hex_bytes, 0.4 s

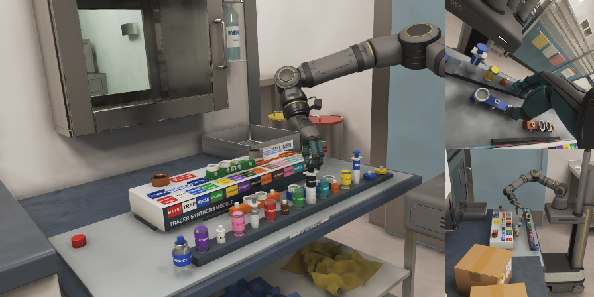R 194 278 903, 0 100 0, 19 0 -98, 34, tips 13 16 105, 20 63 105, 5 63 105. Base. Camera 1145, -2 25 97, 100 7 0

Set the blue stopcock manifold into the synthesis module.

8047F29047E77F352D921800800800800800800800800800800800800
